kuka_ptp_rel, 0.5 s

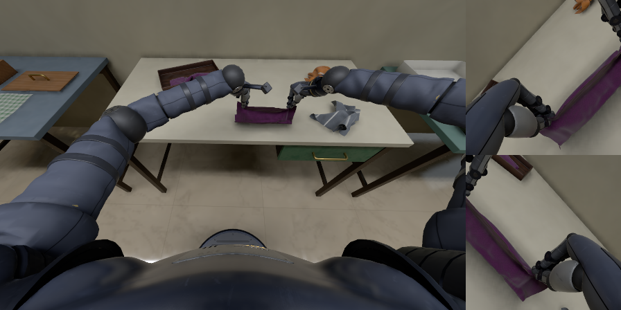R joints 97 50 -112 89 70 -36 37, 657 -251 956, 9 2 -100, 96 27 9, 0, tips 16 46 124, 25 50 126, 6 51 126, -10 43 56, -22 42 51. L joints 74 10 -77 75 41 -67 51, 660 -48 957, 8 -3 -100, -96 28 -9, 0, tips 14 -44 124, 25 -50 126, 7 -51 128, -10 -43 56, -22 -42 51. Torso joints 704. Base. Head 0 57. Camera 119 -1 1402, 54 0 -84, 0 -100 0

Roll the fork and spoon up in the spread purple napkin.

R: PTP_REL {A1 0.03, A2 0.13, A3 0.03, A4 0.18, A5 -0.10, A6 -0.03, A7 0.08}
L: PTP_REL {A1 -0.06, A2 0.15, A3 0.01, A4 0.16, A5 -0.07, A6 0.01, A7 0.01}
